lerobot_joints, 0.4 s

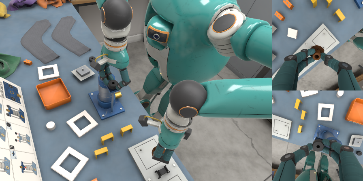R joints 133 15 -95 81 119 -72 151, 383 155 175, 0 0 -100, 42 -91 0, 23, tips 0 -21 145, 12 20 147, -12 19 147. L joints 63 111 -56 128 -80 71 -98, 335 398 122, 0 0 -100, -70 -71 0, 12, tips 0 15 145, 12 -14 146, -12 -14 146. Torso joints 449. Base. Camera 560 542 629, -38 -55 -75, -88 45 12
{"right_j1.pos": 132.7, "right_j2.pos": 15.2, "right_j3.pos": -95.3, "right_j4.pos": 81.1, "right_j5.pos": 118.7, "right_j6.pos": -71.9, "right_j7.pos": 151.1, "right_grip.pos": 19, "right_thumb_x.pos": 0.0, "right_thumb_y.pos": -20.7, "right_thumb_z.pos": 145.4, "right_index_x.pos": 11.5, "right_index_y.pos": 20.1, "right_index_z.pos": 146.7, "right_middle_x.pos": -11.5, "right_middle_y.pos": 19.5, "right_middle_z.pos": 146.6, "left_j1.pos": 62.6, "left_j2.pos": 111.1, "left_j3.pos": -55.9, "left_j4.pos": 128.1, "left_j5.pos": -80.0, "left_j6.pos": 71.1, "left_j7.pos": -97.8, "left_grip.pos": 9, "left_thumb_x.pos": 0.0, "left_thumb_y.pos": 14.6, "left_thumb_z.pos": 144.8, "left_index_x.pos": 11.5, "left_index_y.pos": -14.3, "left_index_z.pos": 145.8, "left_middle_x.pos": -11.5, "left_middle_y.pos": -13.9, "left_middle_z.pos": 145.8, "t1.pos": 448.5, "forward.pos": 0.0, "left.pos": 0.0, "turn_left.pos": 0.0}

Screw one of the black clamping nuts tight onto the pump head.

{"right_j1.pos": 129.9, "right_j2.pos": 15.4, "right_j3.pos": -91.9, "right_j4.pos": 81.3, "right_j5.pos": 115.1, "right_j6.pos": -74.7, "right_j7.pos": 123.0, "right_grip.pos": 26, "right_thumb_x.pos": 0.0, "right_thumb_y.pos": -24.7, "right_thumb_z.pos": 145.5, "right_index_x.pos": 11.5, "right_index_y.pos": 24.4, "right_index_z.pos": 146.7, "right_middle_x.pos": -11.5, "right_middle_y.pos": 24.6, "right_middle_z.pos": 146.7, "left_j1.pos": 62.6, "left_j2.pos": 110.9, "left_j3.pos": -55.9, "left_j4.pos": 128.1, "left_j5.pos": -80.1, "left_j6.pos": 71.1, "left_j7.pos": -97.7, "left_grip.pos": 0, "left_thumb_x.pos": 0.0, "left_thumb_y.pos": 0.6, "left_thumb_z.pos": 138.8, "left_index_x.pos": 11.5, "left_index_y.pos": -1.3, "left_index_z.pos": 140.8, "left_middle_x.pos": -11.5, "left_middle_y.pos": -3.9, "left_middle_z.pos": 141.8, "t1.pos": 449.0, "forward.pos": 0.1, "left.pos": -0.2, "turn_left.pos": 0.0}
